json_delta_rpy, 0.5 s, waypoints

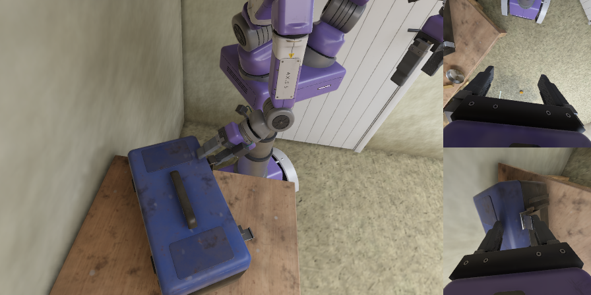R 268 -423 161, -22 -69 -69, 6 70 -71, 62. L 428 -15 445, 0 0 -100, 0 100 0, 94. Camera 679 -651 775, -54 34 -77, 45 89 8

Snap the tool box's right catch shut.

{"right": {"position": {"x": 0.1, "y": -0.5, "z": -9.0}, "rotation": {"roll": 2.7, "pitch": 0.2, "yaw": -0.3}, "grip": 0.82}, "left": {"position": {"x": 1.0, "y": -2.5, "z": -0.1}, "rotation": {"roll": 0.1, "pitch": 0.0, "yaw": 0.0}}}
